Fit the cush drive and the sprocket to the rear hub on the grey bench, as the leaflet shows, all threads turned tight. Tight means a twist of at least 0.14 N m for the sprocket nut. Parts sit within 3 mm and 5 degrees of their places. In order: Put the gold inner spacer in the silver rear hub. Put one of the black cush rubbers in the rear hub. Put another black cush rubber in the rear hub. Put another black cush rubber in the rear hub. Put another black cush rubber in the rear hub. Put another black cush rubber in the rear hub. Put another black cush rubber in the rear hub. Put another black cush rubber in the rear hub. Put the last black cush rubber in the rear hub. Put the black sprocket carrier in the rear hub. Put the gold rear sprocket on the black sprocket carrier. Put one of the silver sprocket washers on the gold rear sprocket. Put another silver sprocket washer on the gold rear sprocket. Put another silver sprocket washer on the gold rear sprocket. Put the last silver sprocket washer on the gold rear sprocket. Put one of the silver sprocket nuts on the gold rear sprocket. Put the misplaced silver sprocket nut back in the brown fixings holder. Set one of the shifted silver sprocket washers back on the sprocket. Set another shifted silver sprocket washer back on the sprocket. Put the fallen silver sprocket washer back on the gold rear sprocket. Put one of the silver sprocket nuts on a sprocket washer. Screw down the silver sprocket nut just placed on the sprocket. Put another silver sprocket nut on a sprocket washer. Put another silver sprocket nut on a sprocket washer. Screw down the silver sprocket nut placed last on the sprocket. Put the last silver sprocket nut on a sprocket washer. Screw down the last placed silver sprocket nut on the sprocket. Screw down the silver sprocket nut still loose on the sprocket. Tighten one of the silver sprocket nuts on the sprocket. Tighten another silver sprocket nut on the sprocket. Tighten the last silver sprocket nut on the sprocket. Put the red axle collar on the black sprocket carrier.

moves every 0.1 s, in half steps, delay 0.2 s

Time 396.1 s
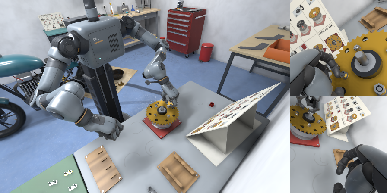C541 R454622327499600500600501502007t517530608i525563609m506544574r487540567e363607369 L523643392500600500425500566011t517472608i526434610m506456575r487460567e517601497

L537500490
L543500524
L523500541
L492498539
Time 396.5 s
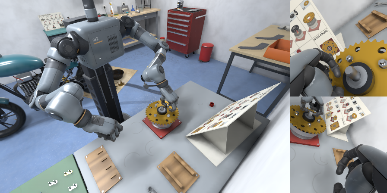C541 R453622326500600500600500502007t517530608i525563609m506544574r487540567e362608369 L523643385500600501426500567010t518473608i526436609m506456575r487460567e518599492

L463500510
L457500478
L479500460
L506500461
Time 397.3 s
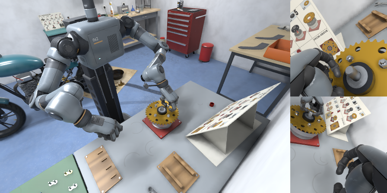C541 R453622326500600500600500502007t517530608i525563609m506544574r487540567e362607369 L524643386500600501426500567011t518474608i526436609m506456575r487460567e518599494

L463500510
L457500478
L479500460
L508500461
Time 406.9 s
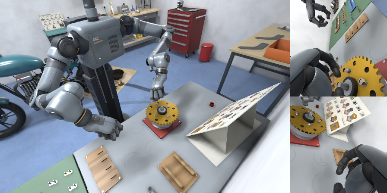C541 R454622327500600500600500502007t517530608i525563609m506544574r487540567e362607369 L510628388524592469553514584010t517472608i526436609m506456575r487460567e528577509

L492522502494530493500
L492534502494526493500
L494540502497518495500
L498540501
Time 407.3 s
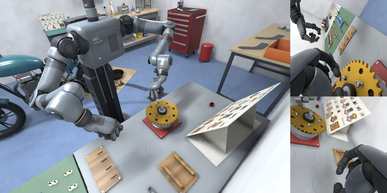C541 R454622327500600500600500502007t517530608i525563609m506544574r487540567e362607369 L507632388520588458574514565010t517472608i526436609m506456575r487460567e530571507

L498524501
hold
L501500502
hold
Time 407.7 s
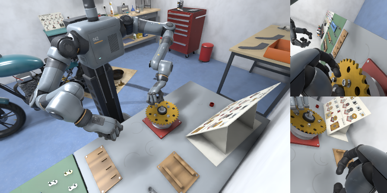C541 R454622327500600500600500502007t517530608i525563609m506544574r487540567e362607369 L506638387519588456578514561010t517472608i526436609m506456575r487460567e529573506

L500502500
L499504496
L498508494
L497508495
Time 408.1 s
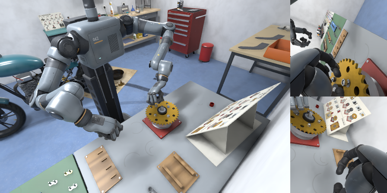C541 R454622327500600500600500502007t517530608i525563609m506544574r487540567e362607369 L506639388519588456578514561010t517472608i526436609m506456575r487460567e529573505

L497508497
L499510498
L500510500
L501508502
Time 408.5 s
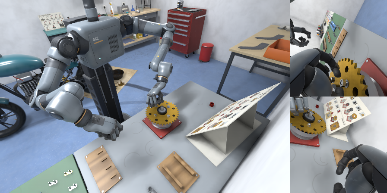C541 R454622327500600500600500502007t517530608i525563609m506544574r487540567e362607369 L506640386519588456578514561010t517472608i526436609m506456575r487460567e529574504

L501508502
L500510500
L500508500
L500500500
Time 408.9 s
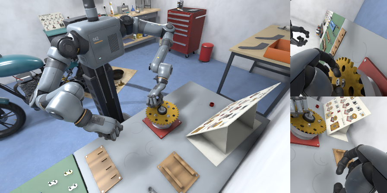C541 R454622327500600500600500502007t517530608i525563609m506544574r487540567e362607369 L506643387519588456578514561009t517472607i526436609m506456575r487460567e529576504

L500498500t501501501
hold
hold
hold
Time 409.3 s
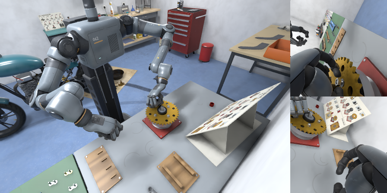C541 R454622327500600500600500502007t517530608i525563609m506544574r487540567e362607369 L506643387519588456578513561009t517471607i526436609m506456575r487460567e529576504

hold
L499500498
L503498495
L516498492
L525498491
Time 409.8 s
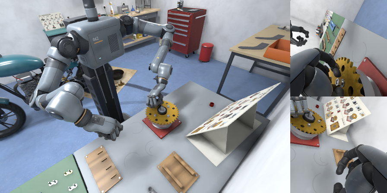C541 R454622327500600500600500502007t517530608i525563609m506544574r487540567e362607369 L506642386519588456578513561010t517472608i526436609m506456575r487460567e529575504

L508500514
L483500536
L465500524
L462498496
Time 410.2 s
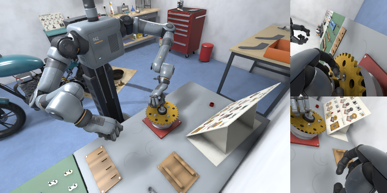C541 R454622326500600500600500502007t517530608i525563609m506544574r487540567e362607369 L508642387519588456578514561011t518472608i526434609m506456575r487460567e529574504

L484498465
L514502453
L532502473t499499499
L537500507t499498499
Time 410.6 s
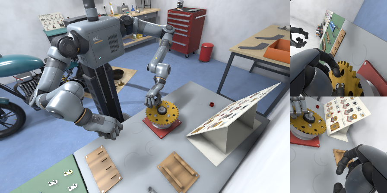C541 R454622327500600500600500502007t517530608i525563609m506544574r487540567e362607369 L505642384519588456578514561011t518473608i526436609m506456575r487460567e529576502

L518498537e506480530
L489498546
L467500523
L461500494t500501500
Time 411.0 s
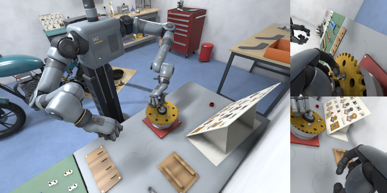C541 R454622327500600500600500502007t517530608i525563609m506544574r487540567e362607369 L508642387519588456578514561010t517471607i526434610m506456575r487460567e529574504

L483500465
L512502453
L533500475
L537500507t500498500
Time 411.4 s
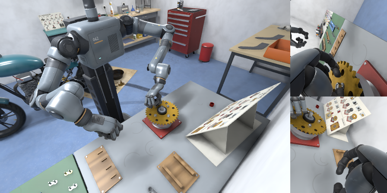C541 R454622327500600500600500502007t517530608i525563609m506544574r487540567e363607369 L505642384519588456578514561011t517473608i526436609m506456575r487460567e529575501

L517498535
L488498547
L465500526
L463500493
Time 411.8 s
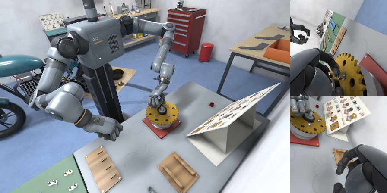C541 R454622327500600500600500502007t517530608i525563609m506544574r487540567e362607369 L508642387519588456578514561010t517472607i526434610m506456575r487460567e529573504

L484500463t500501500
L512502453
L533500475
L537500509t500498499e505474503
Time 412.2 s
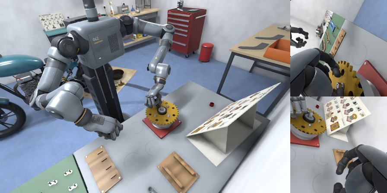C541 R454622327500600500600500502007t517530608i525563609m506544574r487540567e362607369 L504642385519588456578513561011t517474608i526436609m506456575r487460567e529576503

L518498537e505478528
L489500546
L467500523
L463500491
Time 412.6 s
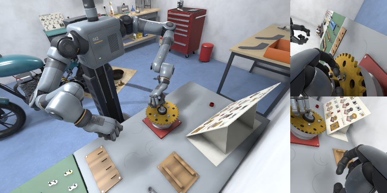C541 R454622327500600500600500502007t517530608i525563609m506544574r487540567e362607369 L508642387519588456578514561010t517472607i526434610m506456575r487460567e530572503

L482500463t500500501
L513502455
L533500475
L537500507
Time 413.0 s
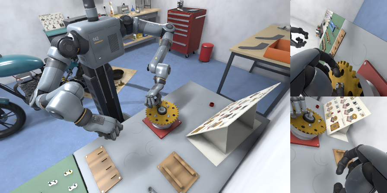C541 R454622327500600500600500502007t517530608i525563609m506544574r487540567e362607369 L505642384519588456578514561011t517473608i526436609m506456575r487460567e529574501

L517498535
L488500547t499501500
L467500525
L463500493
